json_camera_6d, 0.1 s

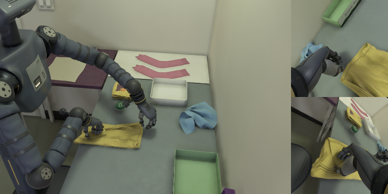R -277 188 1438, -4 84 54, 42 -48 77, 32, tips 15 23 124, 21 70 126, 4 70 125, -12 71 122, -27 73 110. L -3 147 1457, -16 74 65, -88 -41 25, 9, tips 15 -35 124, 21 -59 125, 4 -59 125, -12 -60 122, -28 -62 109. Base. Camera 1042, 1 -80 -60
{"right": {"position": [-0.277, 0.188, 1.438], "rotation": [-0.908, -0.260, 0.330, 0.417, -0.481, 0.771], "gripper": 0.032, "thumb": [0.015, 0.023, 0.124], "index": [0.021, 0.070, 0.126], "middle": [0.004, 0.070, 0.125], "ring": [-0.012, 0.071, 0.122], "little": [-0.027, 0.073, 0.110]}, "left": {"position": [-0.003, 0.147, 1.457], "rotation": [-0.456, 0.534, -0.712, -0.876, -0.411, 0.253], "gripper": 0.009, "thumb": [0.015, -0.035, 0.124], "index": [0.021, -0.059, 0.125], "middle": [0.004, -0.059, 0.125], "ring": [-0.012, -0.060, 0.122], "little": [-0.028, -0.062, 0.109]}, "base": [0.000, 0.000, 0.000]}

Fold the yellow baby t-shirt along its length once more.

{"right": {"position": [-0.276, 0.190, 1.439], "rotation": [-0.908, -0.260, 0.329, 0.417, -0.476, 0.775], "gripper": 0.033, "thumb": [0.015, 0.023, 0.124], "index": [0.022, 0.072, 0.126], "middle": [0.004, 0.072, 0.126], "ring": [-0.012, 0.071, 0.122], "little": [-0.028, 0.073, 0.110]}, "left": {"position": [-0.005, 0.144, 1.459], "rotation": [-0.502, 0.515, -0.695, -0.853, -0.429, 0.297], "gripper": 0.036, "thumb": [0.015, -0.021, 0.124], "index": [0.021, -0.073, 0.125], "middle": [0.004, -0.073, 0.125], "ring": [-0.012, -0.068, 0.121], "little": [-0.028, -0.075, 0.109]}, "base": [0.000, 0.000, 0.000]}
